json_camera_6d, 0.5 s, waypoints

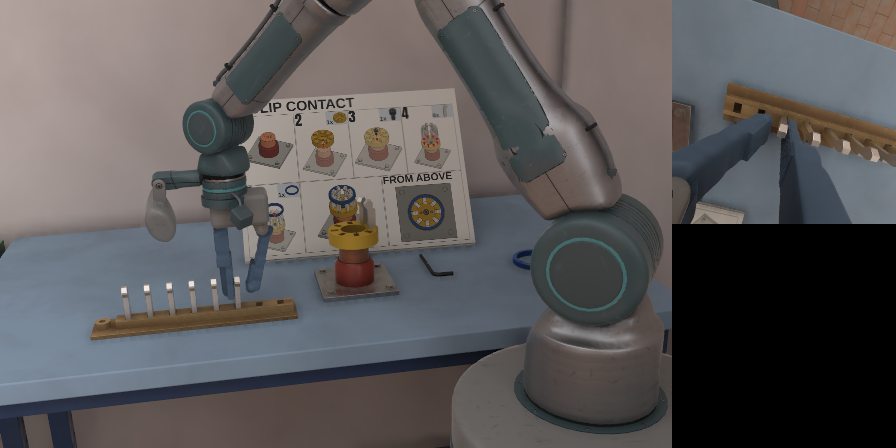R -152 96 1145, 5 95 31, -99 9 -12, 17. Camera 491, -4 -95 -32
{"arm": {"position": [-0.152, 0.096, 1.145], "rotation": [0.142, 0.301, -0.943, -0.989, 0.089, -0.121], "gripper": 0.017}}

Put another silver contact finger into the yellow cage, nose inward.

{"arm": {"position": [-0.152, 0.096, 1.145], "rotation": [0.142, 0.302, -0.943, -0.989, 0.088, -0.121], "gripper": 0.000}}
